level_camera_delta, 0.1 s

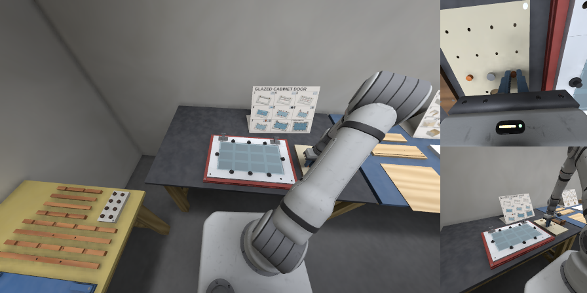R 494 703 438, -1 100 -1, -100 -1 9, 12. Base. Camera 738, 0 78 63, 100 0 0

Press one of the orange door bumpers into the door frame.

R500500500500500500488 B500500500
